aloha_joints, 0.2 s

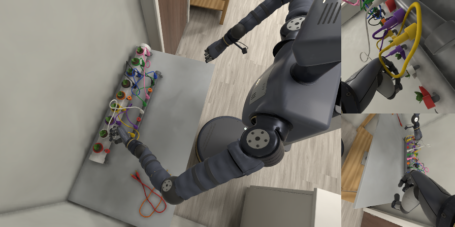R joints 57 85 -100 128 30 -18 -3, 382 -283 141, 40 -15 -90, 34 94 0, 11, tips 18 28 106, 18 66 108, 6 43 74, -10 40 66, -21 39 60. L joints 55 49 -99 67 -76 -36 77, 692 380 137, 87 46 -16, -47 88 -1, 0, tips 16 -38 106, 19 -53 108, 7 -45 63, -10 -42 56, -22 -42 51. Torso joints 782. Base. Camera 249 414 1106, 19 -28 -94, -90 -43 -5
[0.955, 0.856, -1.720, 1.175, -1.319, -0.635, 1.349, 0.00, 0.016, -0.038, 0.106, 0.019, -0.053, 0.108, 0.007, -0.045, 0.063, -0.010, -0.042, 0.056, -0.022, -0.042, 0.051, 0.991, 1.479, -1.751, 2.228, 0.529, -0.315, -0.056, 0.12, 0.018, 0.028, 0.106, 0.018, 0.066, 0.108, 0.006, 0.043, 0.074, -0.010, 0.040, 0.066, -0.021, 0.039, 0.060, 0.782, 0.000, 0.000, 0.000]

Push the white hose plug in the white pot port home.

[0.936, 0.833, -1.734, 1.121, -1.358, -0.639, 1.406, 0.00, 0.020, -0.057, 0.094, 0.023, -0.035, 0.095, 0.007, -0.045, 0.063, -0.011, -0.043, 0.056, -0.022, -0.042, 0.051, 0.997, 1.471, -1.750, 2.226, 0.541, -0.326, -0.062, 0.12, 0.018, 0.028, 0.106, 0.018, 0.066, 0.107, 0.006, 0.043, 0.074, -0.010, 0.040, 0.066, -0.021, 0.039, 0.059, 0.782, 0.000, 0.000, 0.000]
